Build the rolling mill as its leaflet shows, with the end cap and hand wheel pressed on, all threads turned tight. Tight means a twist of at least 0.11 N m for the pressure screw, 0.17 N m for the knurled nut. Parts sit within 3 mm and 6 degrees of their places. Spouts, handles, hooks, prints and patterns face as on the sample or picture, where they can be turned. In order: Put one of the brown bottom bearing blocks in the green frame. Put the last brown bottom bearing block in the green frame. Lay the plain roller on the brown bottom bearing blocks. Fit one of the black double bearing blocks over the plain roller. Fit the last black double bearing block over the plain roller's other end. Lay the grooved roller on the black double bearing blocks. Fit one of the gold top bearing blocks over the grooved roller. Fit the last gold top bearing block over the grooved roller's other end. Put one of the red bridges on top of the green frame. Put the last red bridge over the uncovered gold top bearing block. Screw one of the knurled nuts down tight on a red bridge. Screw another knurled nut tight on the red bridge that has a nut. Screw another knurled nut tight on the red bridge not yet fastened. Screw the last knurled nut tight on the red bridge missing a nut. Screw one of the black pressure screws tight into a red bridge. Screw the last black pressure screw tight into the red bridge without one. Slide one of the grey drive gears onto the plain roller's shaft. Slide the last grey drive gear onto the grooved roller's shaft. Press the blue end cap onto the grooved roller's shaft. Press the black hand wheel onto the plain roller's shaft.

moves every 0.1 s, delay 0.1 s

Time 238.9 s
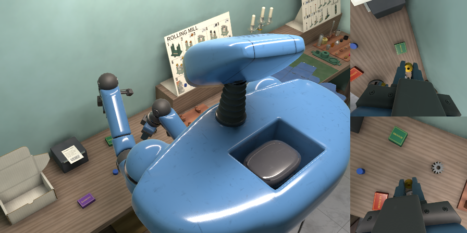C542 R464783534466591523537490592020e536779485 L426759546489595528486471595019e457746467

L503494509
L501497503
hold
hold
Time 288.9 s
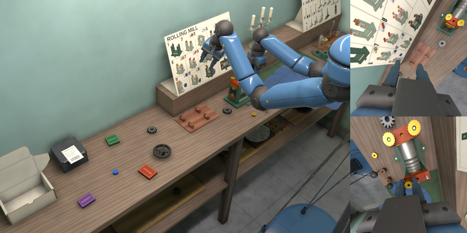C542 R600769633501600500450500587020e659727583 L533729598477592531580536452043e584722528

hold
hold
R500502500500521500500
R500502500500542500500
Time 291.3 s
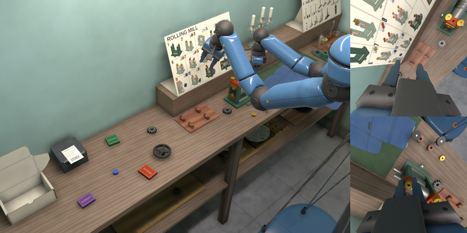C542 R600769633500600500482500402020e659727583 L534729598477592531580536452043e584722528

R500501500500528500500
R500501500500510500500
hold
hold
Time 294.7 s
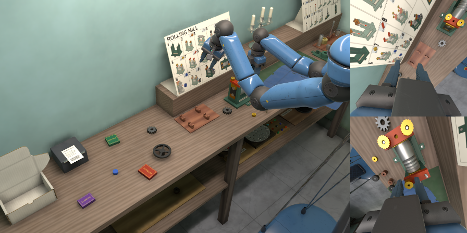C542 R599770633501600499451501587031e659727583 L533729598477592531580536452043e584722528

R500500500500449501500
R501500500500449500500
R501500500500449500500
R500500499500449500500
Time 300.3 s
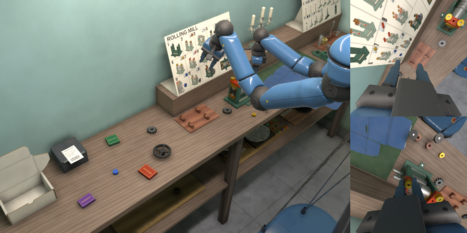C542 R600770633500600500475500403019e659727583 L533729598477592531580536452043e584722528

R501499500500519500500
hold
hold
R501499500500500500512
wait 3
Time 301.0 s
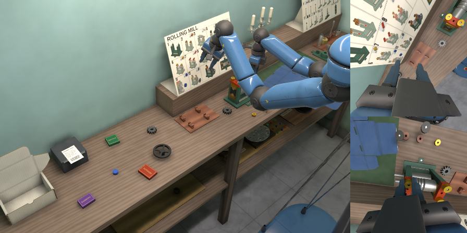C542 R600770633500600500450500414019e659727583 L533729598477592531580536452043e584722528

hold
hold
R500500500500496500500
R499500499500478500500
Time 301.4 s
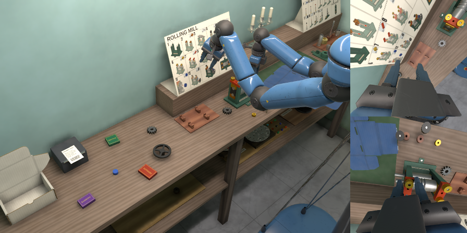C542 R600770634500600500450500414031e659727583 L533729598477592531580536452043e585722528

R499499499500459500500
R500499500500450500500
R501500500500448500500
R501500500500449500500
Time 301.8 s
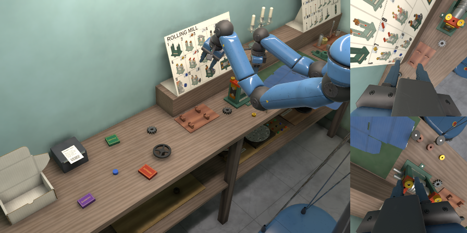C542 R600769633500600500500500400031e659727583 L533729598477592531580536452043e584722528

R500500499500449500500
R500499499500449500500
R500499500500448500500
R500500500499448500500
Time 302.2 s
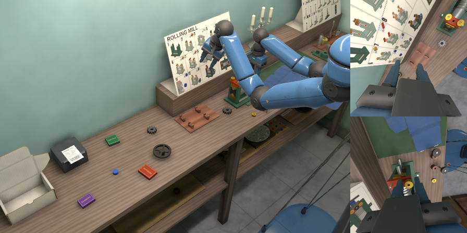C542 R600769633501600500571500429031e659727583 L533729598477592531580536452043e584722528

R500500500499449500500
R500500500500449501500
R501500500500449501500
R501499500500449500500
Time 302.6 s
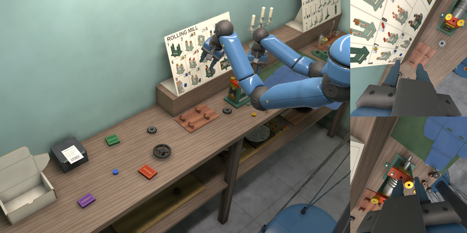C542 R600770633500600500600500501031e659727583 L533729598477592531580536452043e584722528

R500499500500448500500
R500500499500449500500
R500500499500449500500
R500499500500449500500
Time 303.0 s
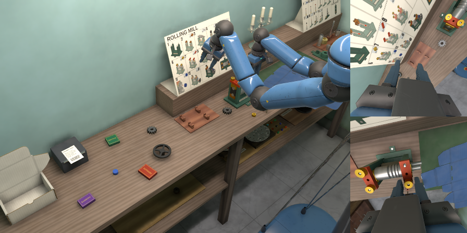C542 R600770633500600500570500572031e659727583 L533729598477592531580536452043e584722528

R500499500500448500500
R500500500500448500500
R500500500500449500500
R500499500500449500500
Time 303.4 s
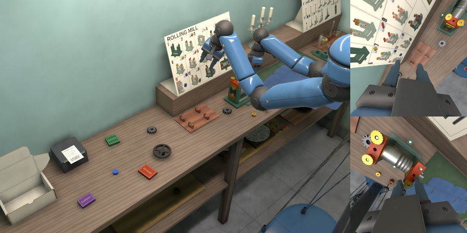C542 R600770633500600500498500600031e659727583 L533729598477592531580536452043e584722528

R501499499500449500500
R501500499500449500500
R500500500500449500500
R500500500499448500500
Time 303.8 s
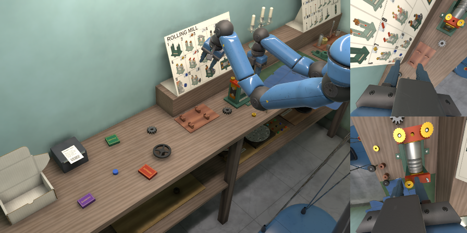C542 R600770633501600500428500569031e659727583 L533729598477592531580536452043e584722528

R500499500499448500500
R500499500500449501500
R500500500500449501500
R501500500500449500500
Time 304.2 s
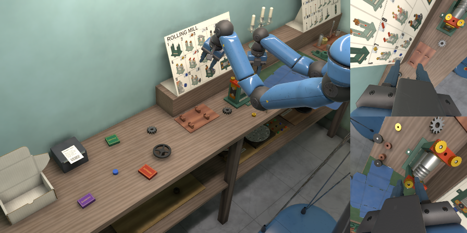C542 R600769633500600500400500497031e659727583 L533729598477592531580536452043e584722528

R500499500500452500500
R500499499500470500500
R500500499
hold
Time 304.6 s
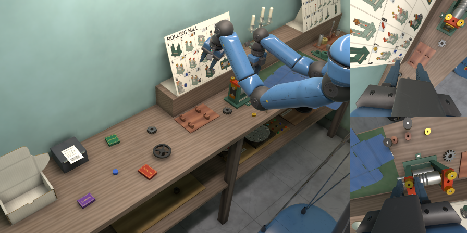C542 R600769633501600500422500437031e659727583 L533729598477592531580536452043e584722528

hold
R500500500500500500469
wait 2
R501499500
hold
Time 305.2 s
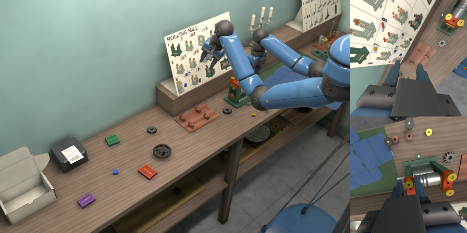C542 R600770633501600500423500436030e659727583 L533729598477592531580536452043e584722528

hold
R501499500500504500500
R501499500500522500500
R500499500500541500500
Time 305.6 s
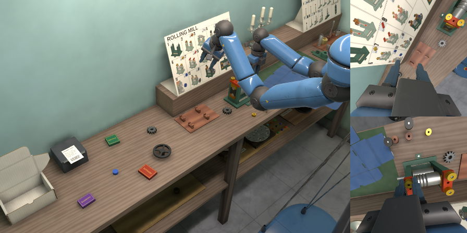C542 R600770633501600500421500438020e659727583 L533729598477592531580536452043e584722528

R500499500500550500500
R501499500500551500500
R501499500501551500500
R501499500501551500500
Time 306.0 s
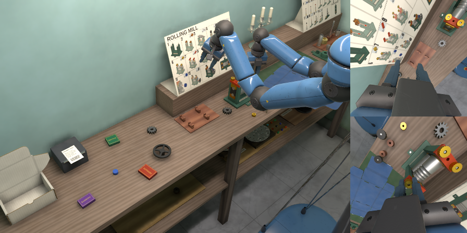C542 R600770633500600499400500504020e659727583 L533729598477592531580536452043e584722528

R501499500500551500500
R500499500500552499500
R500499500500552499500
R500499500500551500500
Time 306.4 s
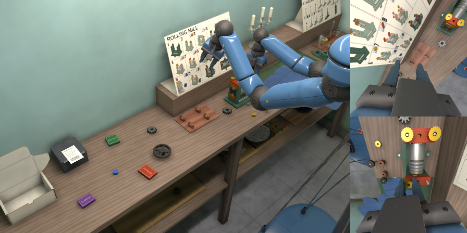C542 R600770633500600500432500574020e659727583 L533729598477592531580536452043e584722528

R501499500500551500500
R501499500500552499500
R501499500500552499500
R500499500500551500500
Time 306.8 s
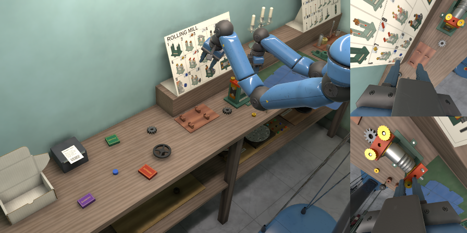C542 R600770633500600500505500600020e659727583 L533729598477592531580536452043e584722528

R500499500500551500500
R500499500500551500500
R500499500500551499500
R501499500500552499500
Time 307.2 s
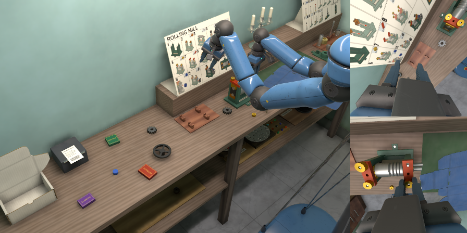C542 R600770633500600500574500567020e659727583 L533729598477592531580536452043e584722528

R501499500500552499500
R501499500501551499500
R501499500501551499500
R501499500500552499500
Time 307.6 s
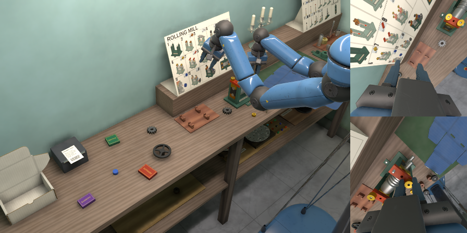C542 R600770633500600499600500495020e659727583 L533729598477592531580536452043e584722528

R501499500500552499500
R501499500500551499500
R501499500500551499500
R501499500500552499500
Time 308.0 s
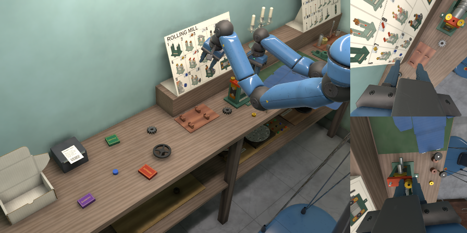C542 R600770633500600500567500425020e659727583 L533729598477592531580536452043e584722528

R501499500500552499500
R501499500500551499500
R501498500500551499500
R501498500500548500500
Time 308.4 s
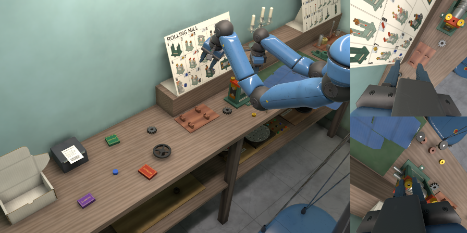C542 R600770633500600500494500400020e659727583 L533729598477592531580536452043e584722528

R501498500500529500500
R501498500500510500500
hold
hold
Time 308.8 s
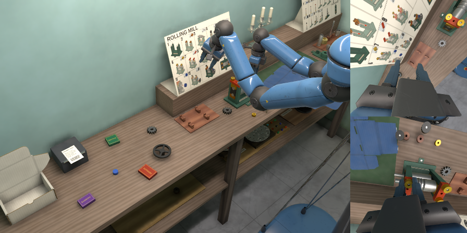C542 R600770633500600500450500414020e659727583 L533729598477592531580536452043e584722528

R501498500500499500510
hold
hold
hold
hold
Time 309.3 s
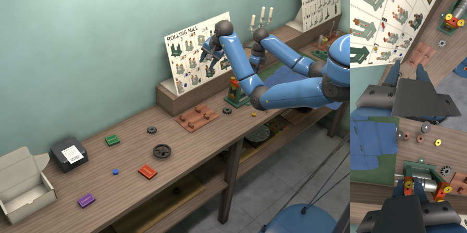C542 R600769634500600500450500413030e659727583 L533729598477592531580536452043e584722528

hold
R500500499500497500500
R499500499500478500500
R500500500500458500500
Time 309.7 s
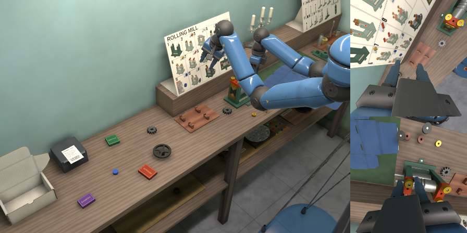C542 R600769633500600500456500410030e659727583 L533729598477592531580536452043e585722528

R500500500500450500500
R500500500500449500500
R500499500500449500500
R501499500500449500500
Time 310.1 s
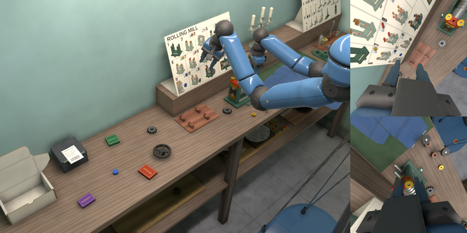C542 R600770634500600500529500404030e659727583 L533729598477592531580536452043e584722528

R500500499500449500500
R500500499499449500500
R500500500499448500500
R500499500500449500500
